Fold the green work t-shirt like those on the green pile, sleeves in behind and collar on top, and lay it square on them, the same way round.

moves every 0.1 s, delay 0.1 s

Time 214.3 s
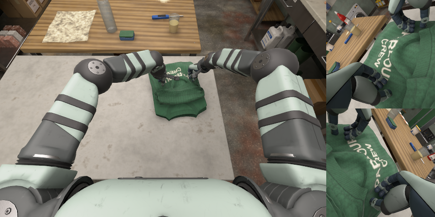C562 R540663380502599487459513590013t513527604i517553605m503553605r490553602e564569309 L499663372502599486490486401014t513474605i518448606m503447605r490447602e455577309 E500562

R499511497t500506498i500497499m501498499r500495500 L499511497
R499509497t501512496i500493498m501497499 L499510497
R500508497t501516495i500491497m501496499 L499508497
R500505498 L499505497
R500502498t501505499i500497499r500498500
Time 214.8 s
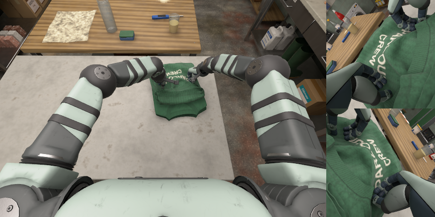C562 R540669380502599487459513590000t514536601i517547603m504550604r490549602e563574309 L499669371502599486490487401014t513474605i518447605m503447605r490447602e456581309 E500562

Rt499487504i500507502m499504502r500505500
Ri500508502m499505502r500506500
Ri500508502m499506502r500507499
Ri500505502
Rt500497501i500504502r499503500
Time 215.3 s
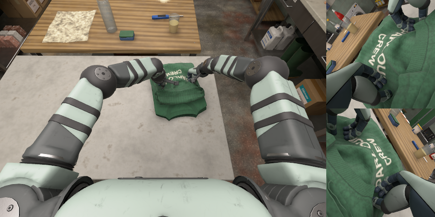C562 R540670379502599487459513590012t512528604i518553605m503553605r490553602e563575309 L499670371502599486490487401014t513474605i518447605m503447605r490447602e456582309 E500562

Rr500500501 Lm500500501
Ri500502500r500498501
Rt500498500i500501500
Rm500499500r500498500
Ri501500500
hold
Rt501500501 Lm499500500
Ri500500499m501500500
Lm500500499
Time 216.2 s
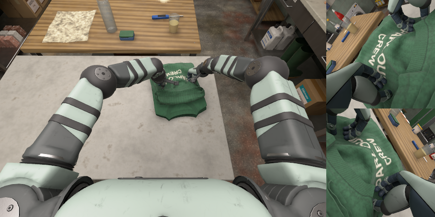C562 R540670379502599487459513590016t513525605i518553606m503553605r490553602e563575309 L499670371502599486490487401014t513474605i518447605m503447606r490447602e456582309 E500562

Rt500501500
Rr500501500
Ri500500501
Ri500499501
Rm499500500
hold
Rm499499500
R499500498i499500500 L499501499
R499501498 L499502499m500499501
